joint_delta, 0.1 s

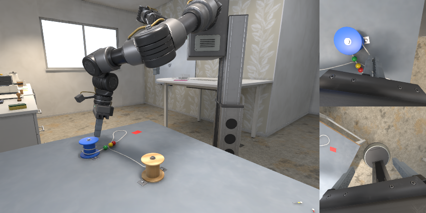R joints 110 -8 -104 126 -66 6 -138, 317 9 1078, 0 0 -100, 0 -100 0, 110. L joints 39 54 -52 89 -75 -38 143, 489 460 851, 18 12 -98, 55 -83 0, 6. Torso joints 853. Camera 161 1060 1098, 13 -97 -21, -99 -13 0

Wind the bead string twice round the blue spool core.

R500499500500500500501500 L424574514612526506540494
